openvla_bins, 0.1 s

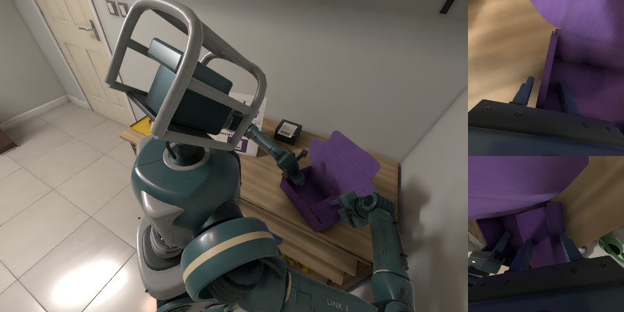R 389 209 792, -11 32 94, 40 88 -25, 54. L 292 105 965, 44 41 80, 43 68 -59, 48. Base. Camera 776, 3 -71 -71

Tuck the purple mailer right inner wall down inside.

128 128 130 115 136 123 120 128 128 128 128 128 128 111 128 128 128
